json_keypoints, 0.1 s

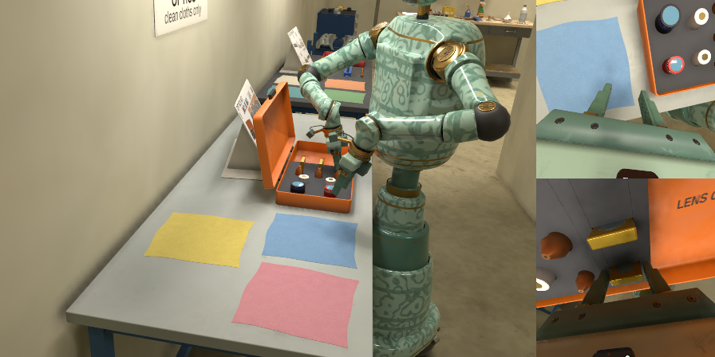R 252 -29 51, -24 11 -96, -40 -92 0, 60. L 374 295 125, 23 -25 -94, -73 -68 0, 48. Base. Camera 901 1540 726, -22 -89 -40, -97 22 5
{"right": {"points": [280.5, -42.1, 166.6, 267.5, 7.4, 51.0, 236.0, -65.7, 50.6]}, "left": {"points": [346.3, 325.2, 237.8, 349.1, 271.6, 125.2, 398.9, 317.9, 124.9]}, "base": [0.0, 0.0, 0.000]}

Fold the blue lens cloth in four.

{"right": {"points": [280.8, -41.9, 168.2, 267.8, 7.5, 52.6, 236.3, -65.6, 52.3]}, "left": {"points": [346.2, 325.1, 237.9, 349.1, 271.5, 125.3, 398.8, 317.8, 125.1]}}
